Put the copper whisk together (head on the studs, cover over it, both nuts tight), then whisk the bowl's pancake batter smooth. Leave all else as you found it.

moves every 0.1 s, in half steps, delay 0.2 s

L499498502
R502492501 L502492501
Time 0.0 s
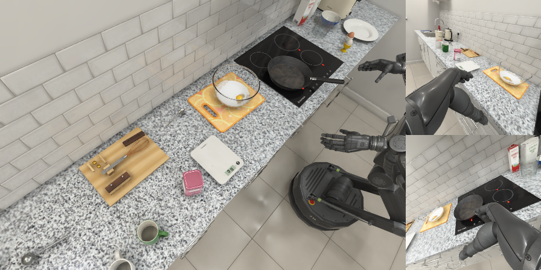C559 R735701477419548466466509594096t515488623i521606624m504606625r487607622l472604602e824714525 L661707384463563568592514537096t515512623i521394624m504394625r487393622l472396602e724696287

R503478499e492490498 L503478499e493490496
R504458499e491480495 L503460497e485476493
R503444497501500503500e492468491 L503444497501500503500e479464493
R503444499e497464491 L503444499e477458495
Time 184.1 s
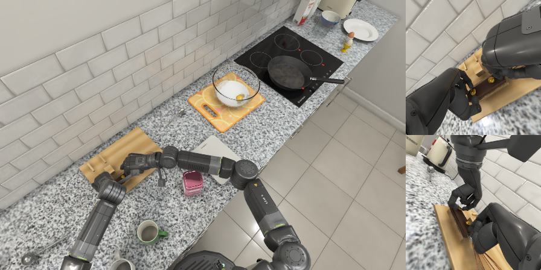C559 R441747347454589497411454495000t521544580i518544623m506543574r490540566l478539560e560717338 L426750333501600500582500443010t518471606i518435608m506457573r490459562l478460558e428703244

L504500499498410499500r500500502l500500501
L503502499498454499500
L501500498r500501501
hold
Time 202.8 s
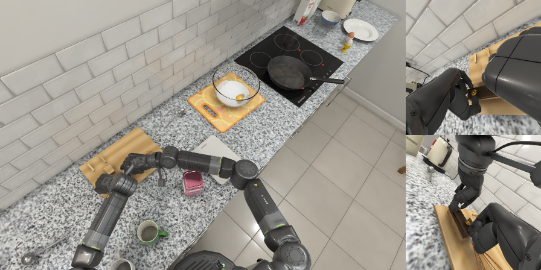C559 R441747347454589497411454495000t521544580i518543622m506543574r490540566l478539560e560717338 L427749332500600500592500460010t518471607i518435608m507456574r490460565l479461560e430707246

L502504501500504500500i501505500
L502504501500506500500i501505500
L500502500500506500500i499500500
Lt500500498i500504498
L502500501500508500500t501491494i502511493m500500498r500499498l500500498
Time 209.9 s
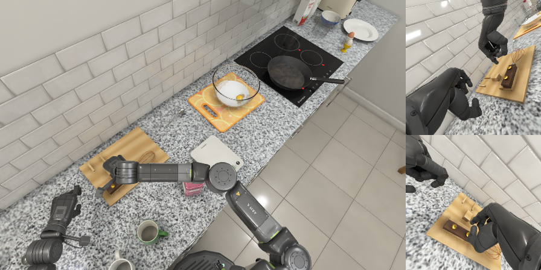C559 R434732339500600500427500568030t518525619i517584629m505557610r489542595l479537579e532687322 L404732315500586550501550414018t517476607i517430608m506456574r490460566l479461559e414713193

Rm500518500r500523500l499534496
Rm500507499r500512498l501512495
Rl500507496
R501504496t500507501i500499500m500496500r500497499l500495502
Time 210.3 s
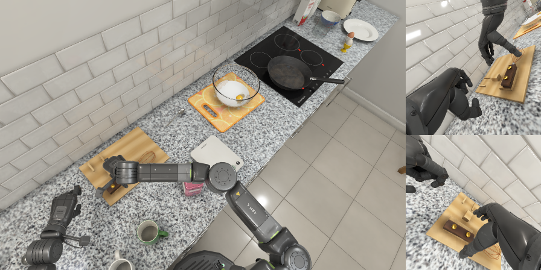C559 R433732339500600500427500568096t515489623i521601626m504604626r488600622l472597606e532687322 L405732315500586550501550414018t517476607i517430608m506456574r490460566l479461559e414713193

R493524489t500513501i500493500m500490500r500488500l500489504e485528493
R486538483t500515501i500492499m500488500r500488500l500488503e480538490
R489530488t500513500i500494499m500488500r500488500l499489501
Rt500512500i500492499m500488500r500488500
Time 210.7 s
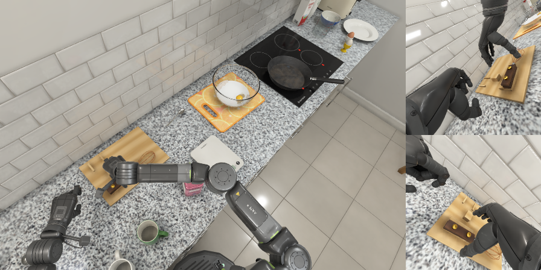C559 R432735337500600500427500568083t515498624i521595627m504599625r488596622l473588609e530690321 L405732315500586550501550414018t517476607i517430608m506456574r490460566l479461559e414713193

R502498501t500511500i500489500m500488500r500488500l499500498
Rt500505500i500489500m500489500r500495500l500501499
R504498499t500503500i500495500m500495500r500496500
Rt500499500i500499500m500499500
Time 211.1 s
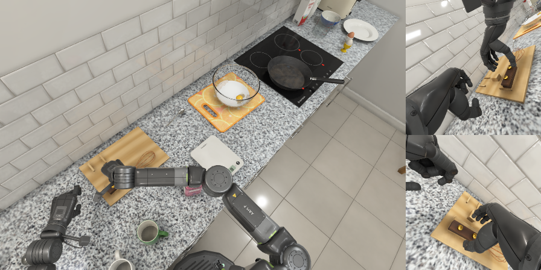C559 R431738337500600500427500568055t515513624i521583625m504583625r488581622l472581609e529692320 L405732315500586550501550414018t517476607i517430608m506456574r490460566l479461559e414713193

Rt501510499i500495499m500498499
Rt500502500i500497500m500498500r500499500
Rt500508499i500495500m500497500
Rt499497500i500501500m500499500
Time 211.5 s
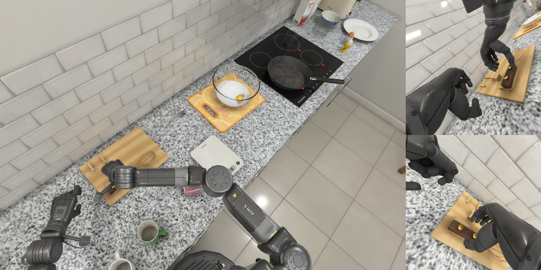C559 R431738337500600500427500568045t516518624i521578625m504579625r488579622l473581609e529692320 L404732315500586550501550414018t517476607i517430608m506456574r490460566l479461559e414713193

hold
R503510499
R503526499500498500500
R503540499
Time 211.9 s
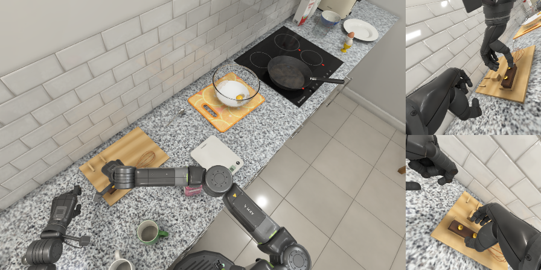C559 R431738337500600500427500568045t515517624i521578625m504577625r488579622l473581609e529692320 L405732315500586550501550414018t517476607i517430608m506456574r490460566l479461559e414713193

R504540501 L502498501
R504534499
R504526499
R504520499
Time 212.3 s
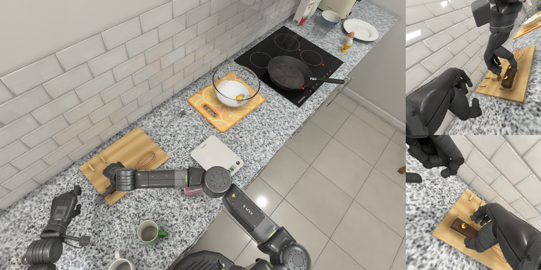C559 R431746337500600500426500568046t515516624i521578625m504577625r488579622l473581609e529696321 L404732315500586550501550414018t517476607i517430608m506456574r490460566l479461559e414713194

R503518499
R503510499
R503504499
hold
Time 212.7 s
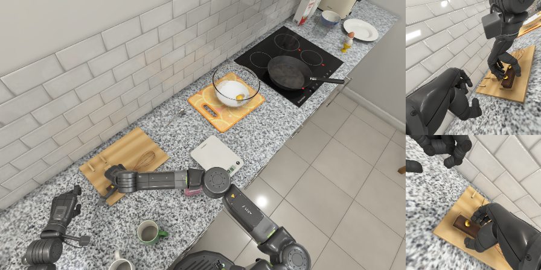C559 R431750336500600500426500568046t515516624i521578625m504577625r488579622l473581609e529698321 L404732315500586550501550414018t517476607i517430608m506456574r490460566l479461559e414713194

hold
Rt500501500i500499500r500499500l500499500
Rt500505500i500495500m500496500r500495500l500495500
hold
Rt500504500i500496500m500496500r500495500l500495500
Rt500503500i500496500m500496500r500495500l500495500
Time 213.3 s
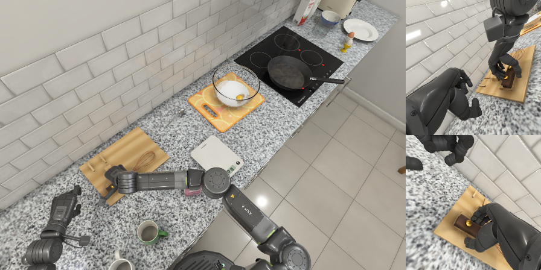C559 R431751336500600500426500568041t515519624i521575625m504575625r488576622l472578609e529698321 L404732315500586550501550414018t517476607i517430608m506456574r490460566l479461559e414713194

Rt500503500i500496500m500496500r500495500l500495500
Rt500503500i500496500m500496500r500495500l500495500
Rt500503500i500496500m500496500r500495500l500495500
Rt500504500i500496500m500496500r500499500l500495500
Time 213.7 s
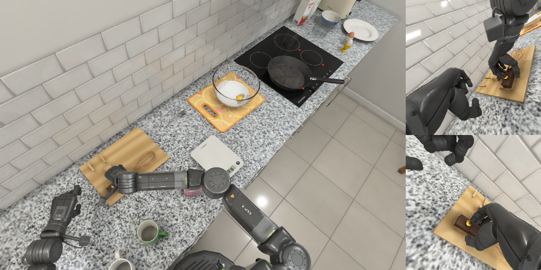C559 R431751336500600500426500568032t515523624i521570625m504570625r488570622l472571609e529698321 L404732315500586550501550414018t517476607i517430608m506456574r490460566l479461559e414713194

Rt500504500i500496500m500496500r500501500l500495500
Rt500504500i500496500m500496500l500495500
Rt501509498i500496499m500498499r500498499l500498500
Rt502524492i500489496m500494497r500496499
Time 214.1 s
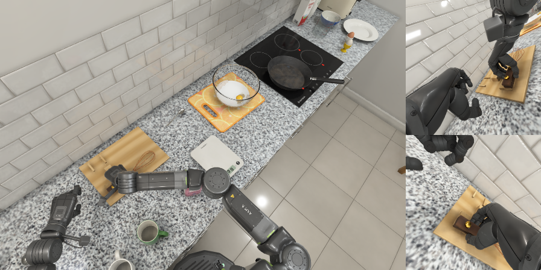C559 R431751337500600500426500568025t515526624i521566625m504566625r488568622l472565609e529698321 L404732315500586550501550414018t517476607i517430608m506456574r490460566l479461559e414713194

Rt504537484i500482493m500490496r500495499
Rt504537484i499480493m500489496
R503474499i499478492m501488495r500495499l500499500
R503440499t504536484
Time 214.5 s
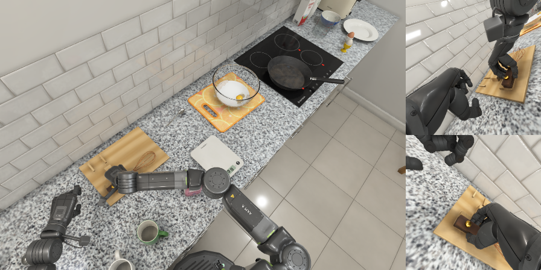C559 R431751337500600500426500568022t515529624i521566625m504566625r487567621l472564609e529698321 L404732315500586550501550414018t517476607i517430608m506456574r490460566l479461559e414713194

R502412501
R504404501m500488496r501495499e497450489
R504430499
R504462499
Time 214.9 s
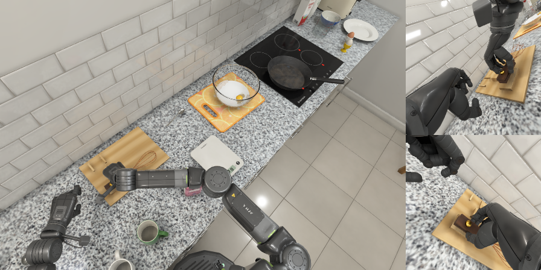C559 R431740337500600500426500568021t517529624i521566625m504566625r487565621l472563609e529692320 L404732315500586550501550414018t517476607i517430608m506456574r490460566l479461559e414713193

hold
R502496501t501536483
hold
hold
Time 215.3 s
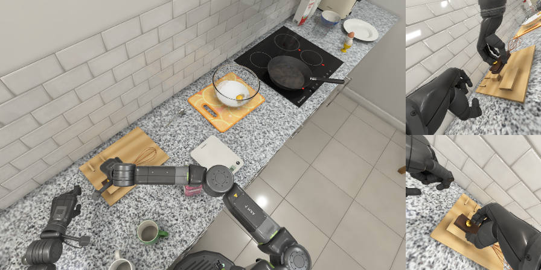C559 R431733337500600500426500568021t517529624i520566625m504565625r488564622l472563609e529689320 L404733315500586550501550414018t517476607i517430608m506456574r490460566l479461559e414713194

hold
R513470511501510511500 L518466508
R524444522499518523500 L536436518
R535424530497524530500 L548414526502498501500
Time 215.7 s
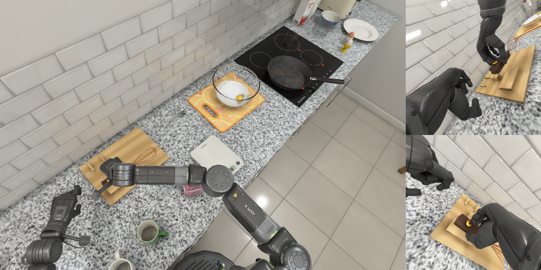C559 R431732337498600500427499569021t517529624i520566625m504565625r488565622l472563609e530689321 L405731315500587550501550413018t517476607i517430608m506456574r490460566l479461559e414713194

R535426528497526530500 L548416526
R531426527497526530500t500536484r500495498e547472525 L547416525502498501500e500488521
R528426525497526530500e543472522 L545418525502498501500e499466535
R530428531497526530500e546476521 L550424528502498501500
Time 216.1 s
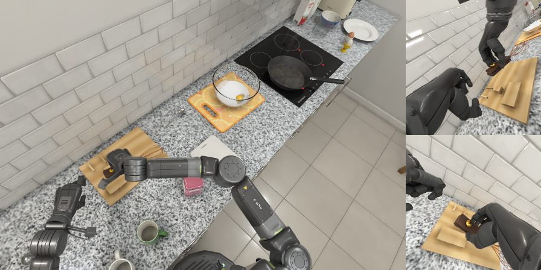C559 R436718343478598500442487580021t517529624i520566625m504565625r488564622l472563609e541684328 L413715320499586551502551414018t517476607i517430608m506456574r490460566l479461559e413708200

R535430534497526530500 L557428533502498501500
R542434540497526530500 L566442538502498501500
R546440546497524530500 L573454542504498501500
R552444554497524530500t499536483 L580470546
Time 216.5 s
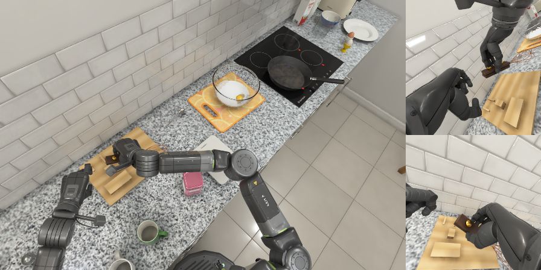C559 R441705349459591503460479589021t516529624i520566625m504565625r487564621l472563609e550680332 L423702326498585552503552415018t517476607i517430608m506456574r490460566l479461559e414702208

R557448560497524529500e556498522 L582482547502498501500
R564454569497526529500e562502522 L584492547502496501500
R570456577497526530500e567502521 L584496547504496501500
R575460582497526530500 L584496547
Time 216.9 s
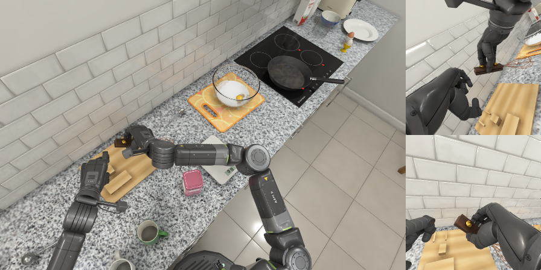C559 R451695361443581510480475595021t515529624i520565625m504565625r487565621l472563609e561680337 L438698336497585553504553415018t517476607i517430608m506456574r490460566l479461559e416700220

R574460584497526530500 L584496547504498499500
R574464584497526529500 L584500547
R573464582497526529500e553516511 L582500547502498501500e537494570
R573460582497526530500e550512507 L582498547502498501500e538490566
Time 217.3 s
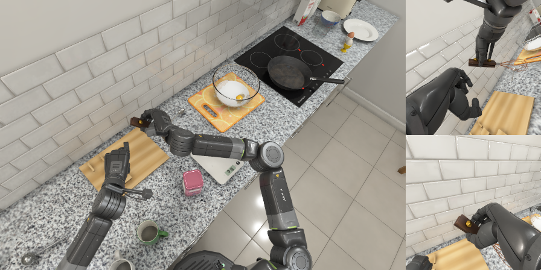C559 R464688378430569519502475597021t515529624i520565625m504565625r487565621l472563609e574683341 L454698345496583555505555417018t517476607i517430608m506456574r490460566l479461559e422699233

R573462582497526530500e546512506 L582496547504496501500e543492568
R573462582497526530500e539512504 L582498545e547496565
R571462581499526531500e534510505 L577496543504498501500
R569462581497526530500 L550498526
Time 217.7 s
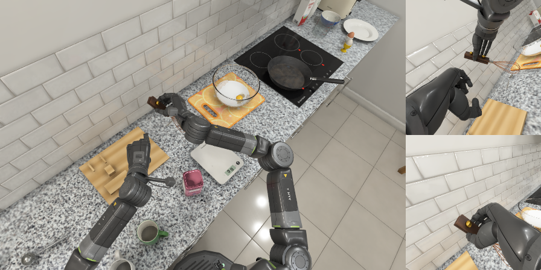C559 R478680395422554530523480595021t515529624i520565625m504565625r487565621l472563609e583685342 L469698355495583556507556418018t517476607i517430608m506456574r490460566l479461559e430698247

R569464581497526529500 L522498509
R567460580497526529500
R566462577499526529500e508504501
R568460578499526531500e502500501
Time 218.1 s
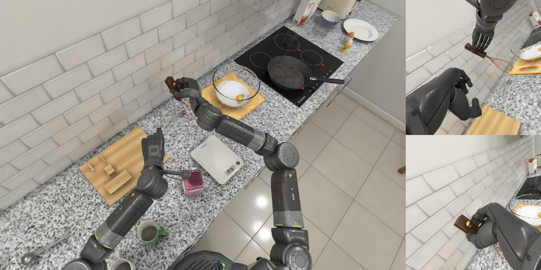C559 R491673412419539543542489590021t515529624i520565625m504565625r487565621l472563609e587687342 L476698359494582557507557418018t517476607i517430608m506456574r490460566l479461559e434697252

R564464575497524529500e501498498
R545478550498516520500
hold
R501492498
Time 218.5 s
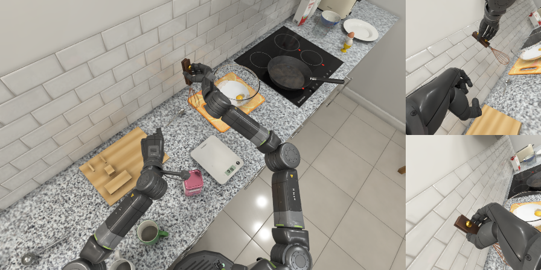C559 R503667427420525555556500583021t515529624i520565625m504565625r487565621l472563609e588687342 L476698359495582557507557418018t517476607i517430608m506456574r490460566l479461559e434697251

hold
hold
hold
R499498496
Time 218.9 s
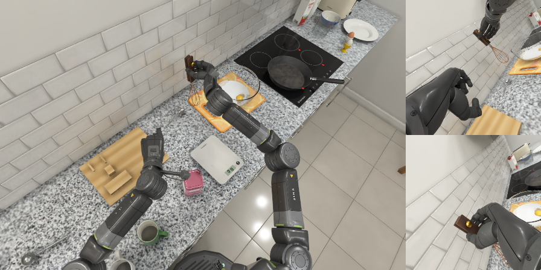C559 R503666428420524555557500582021t515529624i520565625m504565625r487565621l472563609e588687342 L476698359495582557507557418018t517476607i517430608m506456574r490460566l479461559e434697251

R495496494t501536484m501487494 L497498497
R494496492
hold
hold
hold
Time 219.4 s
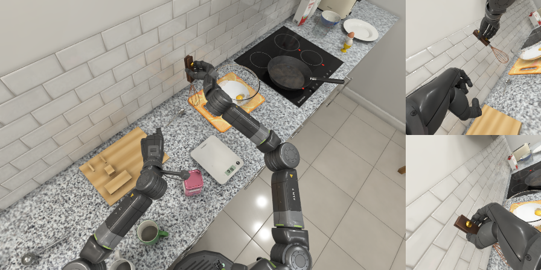C559 R503666427420524555557500582021t515529624i520565625m504565625r487565621l472563609e588687342 L476698359495582557507557418018t517476607i517430608m506456574r490460566l479461559e434697251

hold
B500497500
B501489500
B503479500
B504469500
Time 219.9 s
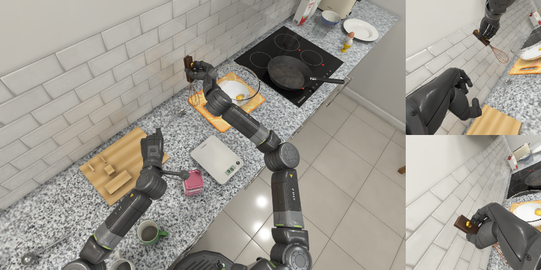C559 R503666427420524555557500582021t514529624i520565625m504565625r487565621l472563609e589687343 L476698359495582557507557418018t517476607i517430608m506456574r490460566l479461559e435697252

L509500505 B505460500
B506452500
L504498499500498500500 B507446500
B507442500
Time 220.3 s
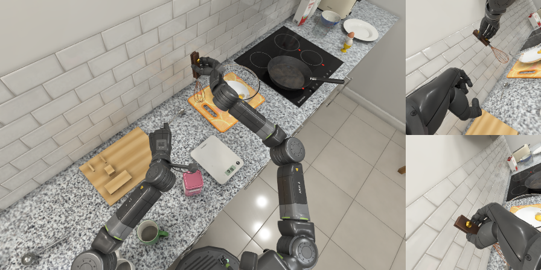C559 R513666437420524555557500582021t514529624i520565625m504565625r487565621l472563609e601687354 L486698369495582557507557418018t517476607i517430608m506456574r490460566l479461559e447697263

B507440499
L499496496 B507438499
B507438500
L499496496 B507441500
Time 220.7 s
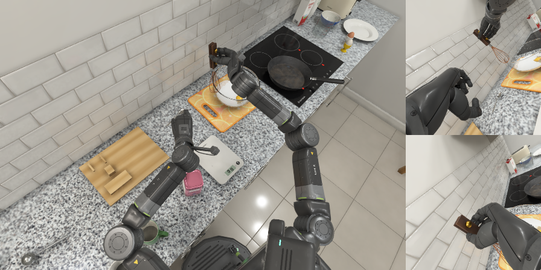C559 R532666454420524555557500582021t514529624i520565625m504565625r487565621l472563609e620687371 L505698386494582557507557418018t517476607i517430608m506456574r490460566l479461559e466697281

B507445500
B506450500
B506456500
B504465500
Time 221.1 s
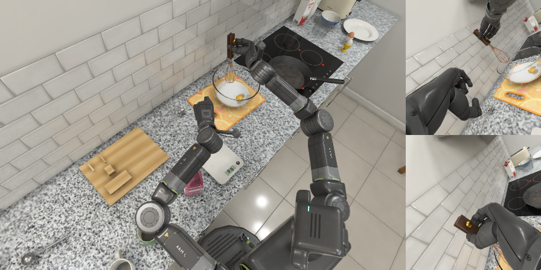C559 R551666471420524555557500582021t514529624i520565625m504565625r487565621l472563609e637687387 L524698403494582557507557418018t517476607i517430608m506456574r490460566l479461559e483697296

B503475500
R496494492 B502485500
hold
hold
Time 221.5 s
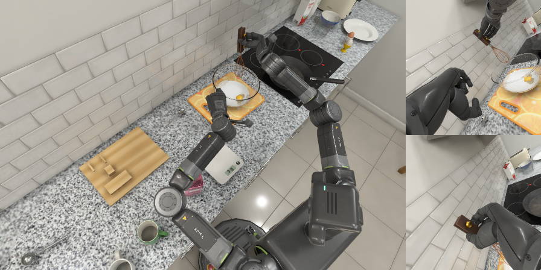C559 R561666480420524555557500582021t514529624i520565625m504565625r487565621l472563609e646687395 L534698412494582557507557418018t517476607i517430608m506456574r490460566l479461559e491697304

hold
hold
hold
hold
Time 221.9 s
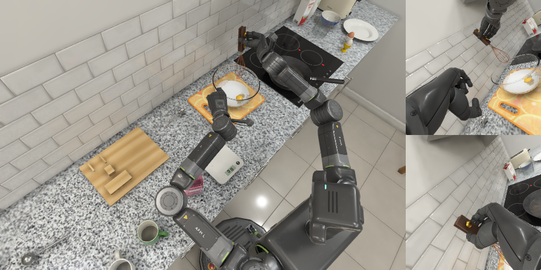C559 R560666480420524555557500582021t514529624i520565625m504565625r487565621l472563609e646687395 L533698412495582557508557418018t517476607i517430608m506456574r490460566l479461559e492697304

hold
hold
hold
hold
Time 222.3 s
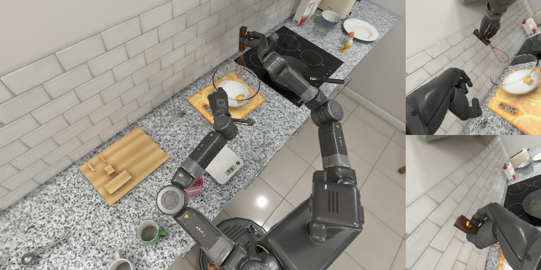C559 R561666481420524555557500582021t514529624i520565625m504565625r487565621l472563609e646687395 L534698412494582557507557418018t517476607i517430608m506456574r490460566l479461559e492697305

hold
hold
R498538493
R495580490
